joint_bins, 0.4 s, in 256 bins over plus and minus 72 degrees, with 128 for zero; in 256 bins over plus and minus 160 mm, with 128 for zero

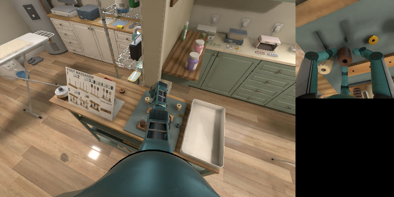R joints 1 45 38 22 -49 144, 666 17 51, -1 -1 -100, -90 -43 1, 49, tips 0 -33 152, 28 16 152, -29 17 152. Torso joints 769. Base. Camera 104 9 816, 60 7 -79, 12 -99 0

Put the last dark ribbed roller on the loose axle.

128 128 128 128 128 128 74 128 131 129 126 127 129 131 126 128 128 128 128 128
